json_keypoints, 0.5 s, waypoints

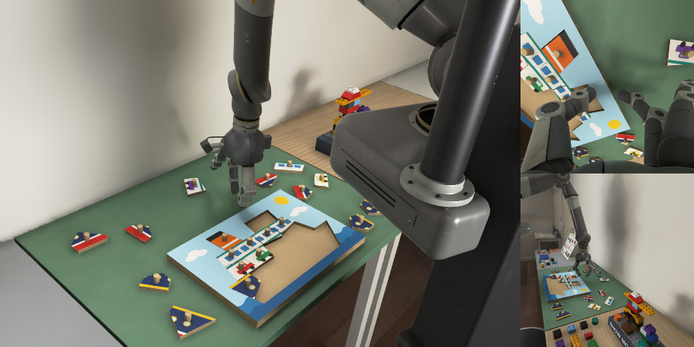R 499 143 81, 0 2 -100, 99 -14 0, 37, tips 0 -32 176, 30 121 160, 0 29 178, -30 123 158. Base. Camera -437 630 782, 74 -43 -52, -45 -89 9
{"arm": {"points": [498.9, 140.4, 200.5, 470.5, 147.3, 80.6, 527.3, 139.4, 80.4], "thumb": [0.0, -31.7, 175.6], "index": [30.3, 121.2, 160.1], "middle": [0.0, 29.0, 177.7], "ring": [-30.3, 123.0, 158.5]}, "base": [0.0, 0.0, 0.000]}

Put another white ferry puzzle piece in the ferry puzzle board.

{"arm": {"points": [626.0, 178.2, 195.3, 610.8, 203.2, 75.4, 651.4, 162.0, 75.6], "thumb": [0.0, -32.4, 175.5], "index": [30.3, 124.1, 157.2], "middle": [0.0, 29.2, 177.6], "ring": [-30.3, 124.5, 157.0]}, "base": [-0.1, 0.0, 0.001]}
